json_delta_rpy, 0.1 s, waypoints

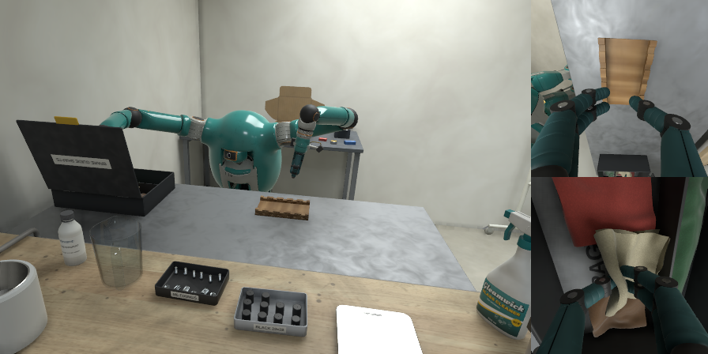R 563 -404 61, -16 -1 -99, -99 -2 16, 0, tips 0 -8 144, 12 8 145, -12 9 145. L 464 315 163, 0 -17 -98, 100 1 0, 26, tips 0 22 145, 12 -21 147, -12 -21 146. Base. Camera 1731 409 621, -92 -15 -36, -18 98 3

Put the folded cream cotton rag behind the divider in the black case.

{"right": {"position": {"x": 9.3, "y": 0.1, "z": -7.3}, "rotation": {"roll": 0.2, "pitch": 0.4, "yaw": 0.0}, "thumb": {"thumb_x": 0.0, "thumb_y": 4.9, "thumb_z": -2.7}, "index": {"index_x": 0.0, "index_y": -3.8, "index_z": -1.4}, "middle": {"middle_x": 0.0, "middle_y": -5.1, "middle_z": -2.4}}, "left": {"position": {"x": -0.2, "y": 0.5, "z": 0.4}, "rotation": {"roll": 0.8, "pitch": 0.0, "yaw": 0.0}, "thumb": {"thumb_x": 0.0, "thumb_y": 0.3, "thumb_z": -0.5}, "index": {"index_x": 0.0, "index_y": 0.1, "index_z": -0.1}, "middle": {"middle_x": 0.0, "middle_y": -0.1, "middle_z": -0.1}}, "base": {"forward": 0.1, "left": -0.2, "turn_left": 0.0}}
